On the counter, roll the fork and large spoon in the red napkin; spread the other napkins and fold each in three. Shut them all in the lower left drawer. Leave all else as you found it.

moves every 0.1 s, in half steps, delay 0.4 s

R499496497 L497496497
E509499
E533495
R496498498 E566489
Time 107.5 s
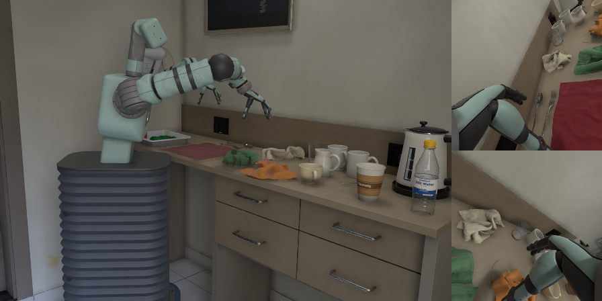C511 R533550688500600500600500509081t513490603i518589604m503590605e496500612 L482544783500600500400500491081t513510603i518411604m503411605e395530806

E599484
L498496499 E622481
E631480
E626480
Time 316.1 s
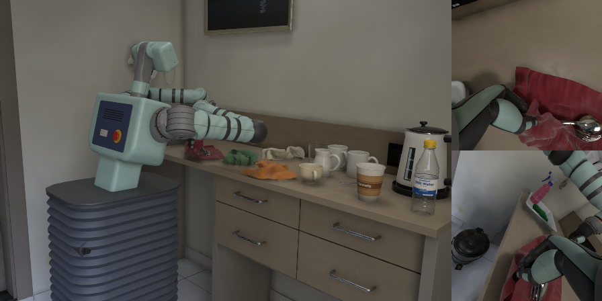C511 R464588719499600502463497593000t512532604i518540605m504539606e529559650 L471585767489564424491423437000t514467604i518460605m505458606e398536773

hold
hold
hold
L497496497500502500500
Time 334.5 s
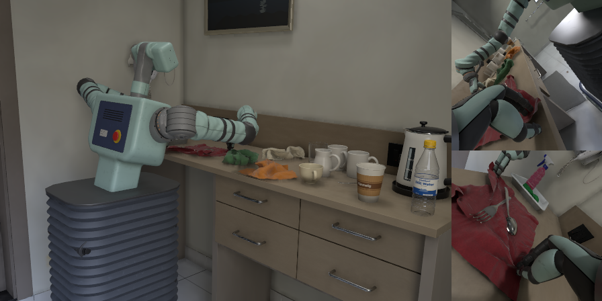C511 R509597754498600502442497581000t513534604i518541605m504537605e520563663 L424596759506600495418508556036t513485604i518438605m503436605e339527758

hold
hold
hold
hold
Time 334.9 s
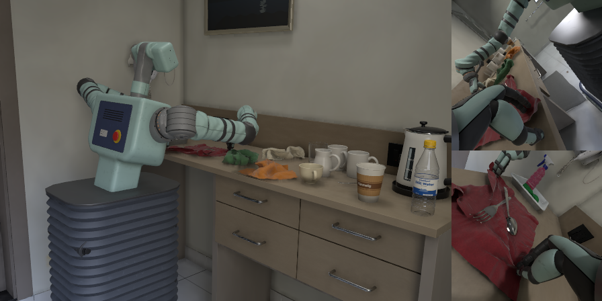C511 R509597754498600502442497581000t513534604i518541605m504537605e520563663 L424596759507600495418508556040t513487605i518434605m503434605e339527758

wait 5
L500488497501500502500
L500476497503500503500
L505462496507500508500
L511452491508502512500
L527454482510502515500
R500498497 L540462473513500518500
L552474465514498519500
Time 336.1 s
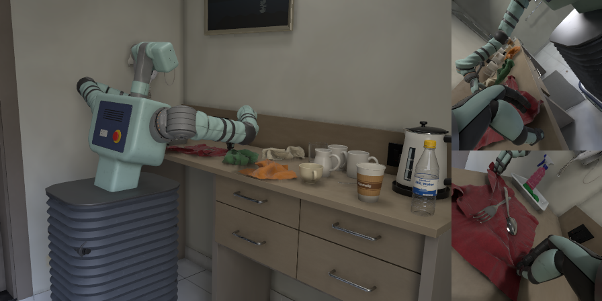C511 R509597754498600502442497581000t513534604i518541605m504537605e520563663 L425592759503600497418504556040t513487605i518434605m503434605e339526758

L560482459516498521500
L566484457514500522500
L564486455514500522500
L564488455516498521500
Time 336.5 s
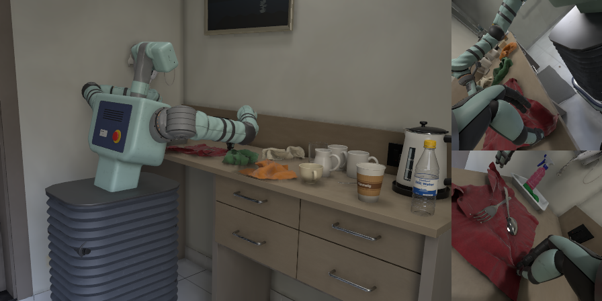C511 R509597754498600502442497581000t513534604i518541605m504537605e520563663 L433584754490599507418488557040t513487605i518434605m503434605e347536766

L564490455517500520500
L563496456516500518500
L564502458513500518500
L564508458513500518500
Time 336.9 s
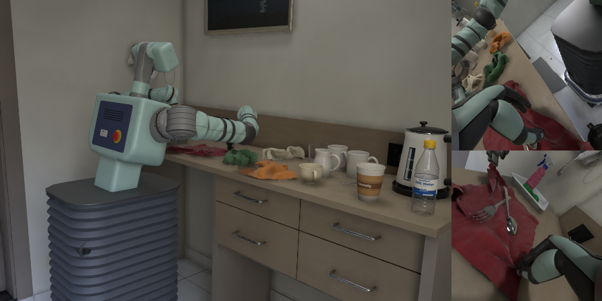C511 R509597754498600502442497581000t513534604i518541605m504537605e520563663 L447582745473595518422468554040t513487605i518434605m503434605e373543775

L562510459514500519500
L564510461513500518500
L564510461513500518500
L559510462512500516500
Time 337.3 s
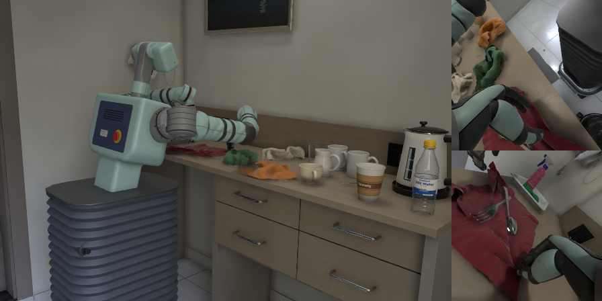C511 R509597754498600502442497581000t513534604i518541605m504537605e520563663 L461582737459587528429450549040t513487605i518434605m503434605e400540773

L552510465512500514500
L537506476508500509500
L521502484504500505500
L508500493
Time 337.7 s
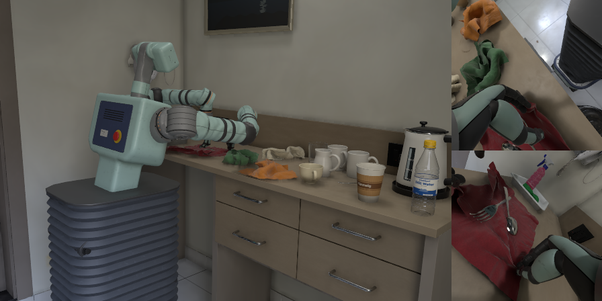C511 R509597754498600502442497581000t513534604i518541605m504537605e520563663 L475585729447576537437435544040t513487605i518434605m503434605e423536763

hold
hold
L497498500500500500500
hold
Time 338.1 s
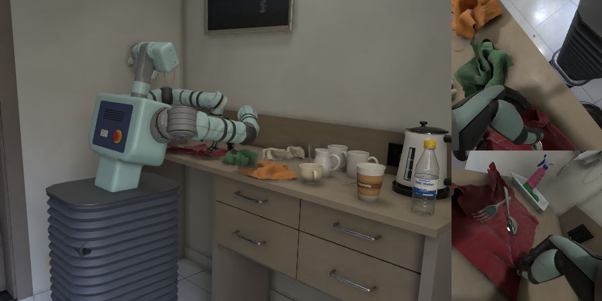C511 R509597754498600502442497581000t513534604i518541605m504537605e520563663 L480586725442571540441430540040t513487605i518434605m503434605e431535757

L499498498
L500500500
L501506504
L501510507
L502514509
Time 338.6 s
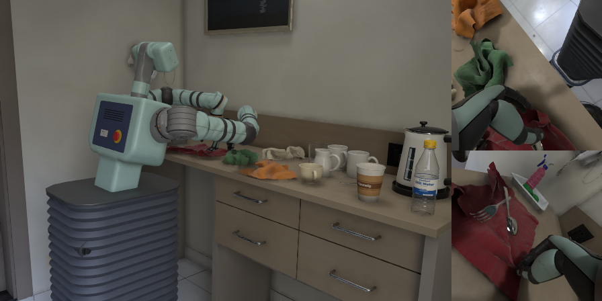C511 R509597754498600502442497581000t513534604i518541605m504537605e520563663 L480586725443571540441430540040t513487605i518434605m503434605e431535757

L502516509
L501516510
L498512510501500502500
L491506511504500505500
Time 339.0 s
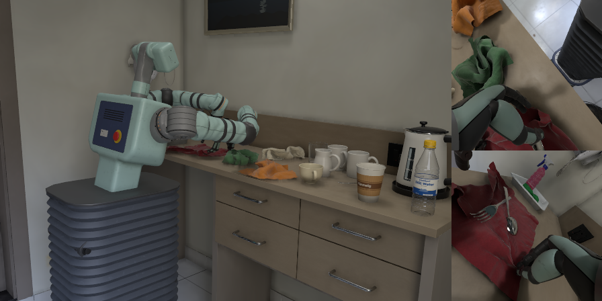C511 R509597754498600502442497581000t513534604i518541605m504537605e520563663 L481589727443572540441430540040t513487605i518434605m503434605e431537757

L484500512505500506500
L481498511505500506500
L481498511505500509500
L482498513504500507500
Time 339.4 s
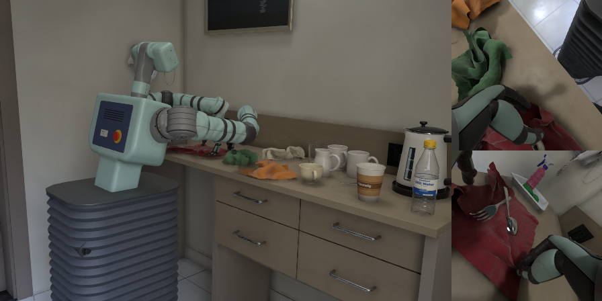C511 R509597754498600502442497581000t513534604i518541605m504537605e520563663 L481592729442571540442429540040t513487605i518434605m503434605e431540758

L481498511504500505500e492506507
L478498511
L479496513
L479496510
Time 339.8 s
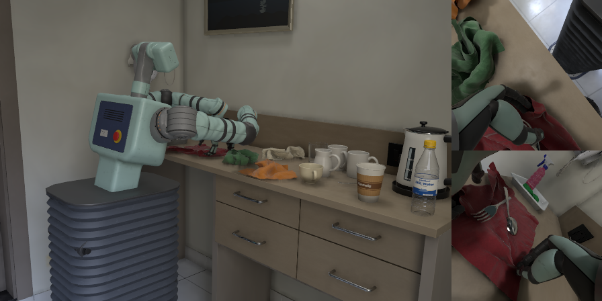C511 R509597754498600502442497581000t513534604i518541605m504537605e520563663 L477592732438566543446424537040t513487605i518434605m503434605e430538759

L479496510
L482492507
L486486502
L488482495
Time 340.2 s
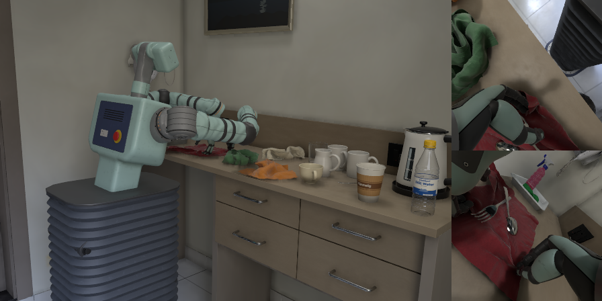C511 R509597754498600502442497581000t513534604i518541605m504537605e520563663 L473592735437564544447423536040t513487605i518434605m503434605e426538761

L489478494
L492478494
L492482494
L493486495
